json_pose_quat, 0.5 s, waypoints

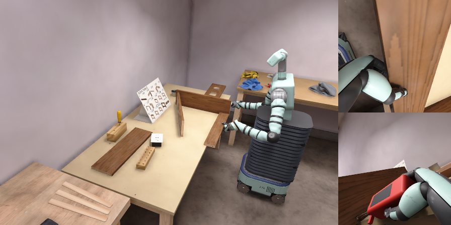R 491 -168 747, 7 100 2, 90 -7 43, 36, tips 4 16 103, 18 65 106, 5 66 106. L 451 227 730, 64 -77 -1, 3 0 100, 12, tips 15 -24 104, 18 -48 105, 7 -49 104. Base. Camera 228 2052 1787, 33 -82 -47, -92 -39 4
{"right": {"position": [0.491, -0.168, 0.747], "rotation": [0.360, -0.392, -0.578, -0.619], "gripper": 0.036, "thumb": [0.004, 0.016, 0.103], "index": [0.018, 0.065, 0.106], "middle": [0.005, 0.066, 0.106]}, "left": {"position": [0.451, 0.227, 0.730], "rotation": [0.662, 0.667, 0.251, 0.233], "gripper": 0.012, "thumb": [0.015, -0.024, 0.104], "index": [0.018, -0.048, 0.105], "middle": [0.007, -0.049, 0.104]}, "base": [0.000, 0.000, 0.000]}

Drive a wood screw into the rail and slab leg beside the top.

{"right": {"position": [0.492, -0.157, 0.746], "rotation": [0.367, -0.392, -0.574, -0.618], "gripper": 0.022, "thumb": [0.015, 0.042, 0.097], "index": [0.017, 0.061, 0.106], "middle": [0.004, 0.053, 0.103]}, "left": {"position": [0.451, 0.222, 0.726], "rotation": [0.662, 0.668, 0.252, 0.228], "gripper": 0.000, "thumb": [0.020, -0.067, 0.078], "index": [0.016, -0.022, 0.089], "middle": [0.004, -0.036, 0.097]}}
